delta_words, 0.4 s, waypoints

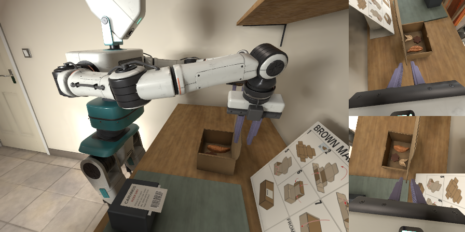R 214 289 457, 6 95 31, 97 2 -25, 28. L 306 307 780, -17 87 -47, -95 -3 30, 28. Base. Camera 493, -1 41 91, 100 1 0

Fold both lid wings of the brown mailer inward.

R right 1 down 31 away 10 tipaway 0 close 6 L left 6 down 29 near 16 tipaway 0 close 6 B500500500
